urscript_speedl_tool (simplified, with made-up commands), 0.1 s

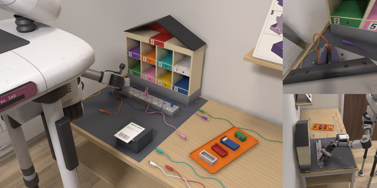R -122 816 1410, 7 55 83, 100 -1 -8, 10. Base. Camera 865, -1 53 85, 100 2 0

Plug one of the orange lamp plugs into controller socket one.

speedl(in_tool([0.054, 0.002, -0.039, 0.00, 0.00, 0.00]), a=5)
rq_move(254)
set_base([0.000, 0.000, 0.00])
